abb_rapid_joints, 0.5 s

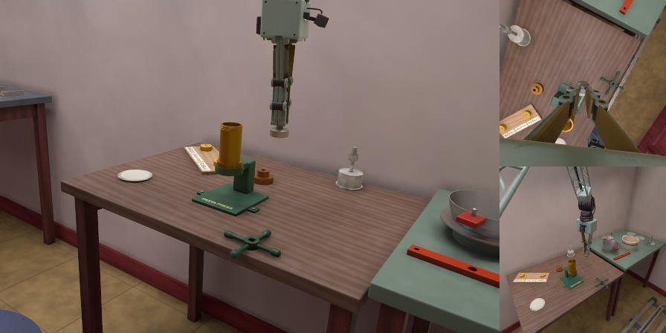R joints 63 46 96 -1 37 16, 410 -743 1013, 1 -3 -100, -98 -20 0, 15. Torso joints 238. Camera -471 -1132 1198, 84 44 -31, 48 -87 7
MoveAbsJ [62.8,45.5,95.7,-0.6,37.2,15.9], vmax, fine, tool0;
g_MoveTo 14.9;
Set_torso [238.3];

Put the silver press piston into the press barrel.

MoveAbsJ [57.9,38.2,107.5,-0.3,34.5,-3.9], vmax, fine, tool0;
g_MoveTo 8.6;
